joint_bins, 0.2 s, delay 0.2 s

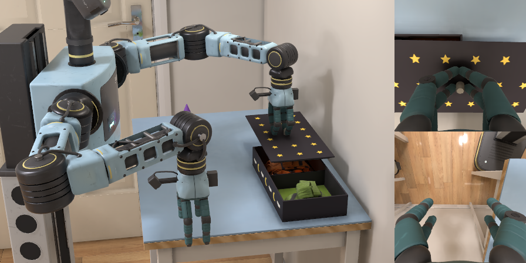R joints 79 90 -72 129 95 -96 -64, 354 -342 123, 0 0 -100, -22 97 0, 95, tips 19 -56 131, 19 55 131, -19 55 131, -19 -55 131. L joints 95 38 -93 77 93 -91 -39, 560 216 109, 0 1 -100, -22 98 1, 0, tips 18 4 131, 19 -9 131, -19 -15 131, -19 15 131. Torso joints 599. Base. Camera 474 -1552 861, -8 92 -39, 100 8 -3

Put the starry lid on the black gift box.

128 128 128 128 128 128 128 216 128 128 128 128 128 128 128 128 128 128 128 128 125 98 131 105 127 127 136 0 128 128 128 128 128 128 128 128 128 128 128 128 128 128 128 128
